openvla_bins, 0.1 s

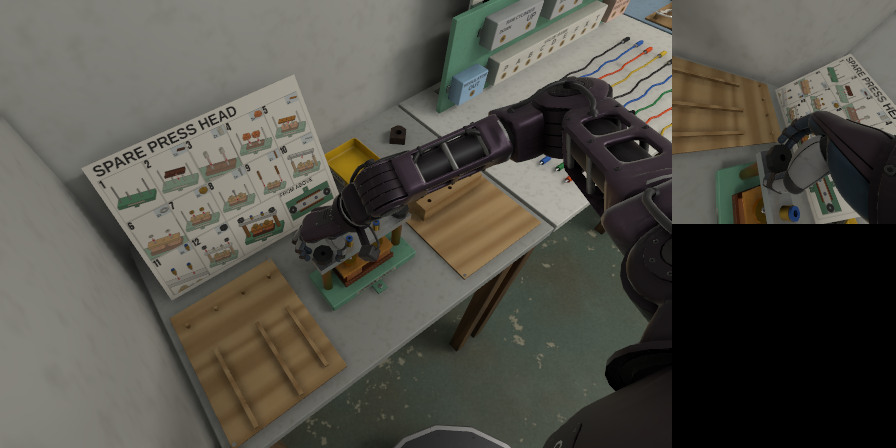R -23 54 710, 6 58 81, -98 -11 15, 43, tips 13 12 105, 20 67 105, 5 67 105, -8 34 49, -18 35 44. Base. Camera 741, -6 -58 -81

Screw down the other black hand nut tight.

128 128 128 128 128 128 141 128 128 128 128 128 128 128 128 128 128 128 128 128 129 128 128 128 128
